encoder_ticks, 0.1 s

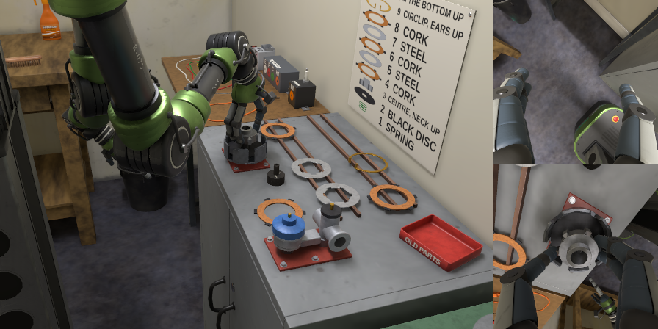R joints -53 14 93 -14 -70 -158, 423 188 975, -1 -1 -100, -85 -52 1, 51, tips 0 -34 145, 12 34 147, -12 34 147. L joints 102 -9 75 37 -93 9, 145 509 738, 33 33 -88, 63 -77 -5, 126, tips 0 75 145, 12 -74 147, -12 -74 147. Torso joints 747. Base. Camera 86 -822 1500, 27 82 -50, 95 -31 2
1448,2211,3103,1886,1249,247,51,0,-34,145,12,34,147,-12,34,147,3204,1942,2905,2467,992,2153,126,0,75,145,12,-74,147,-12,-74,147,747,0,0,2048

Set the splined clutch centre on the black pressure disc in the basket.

1448,2207,3081,1884,1274,254,36,0,-7,137,12,11,142,-12,12,141,3204,1942,2904,2467,992,2153,126,0,75,145,12,-74,147,-12,-74,147,748,0,0,2048
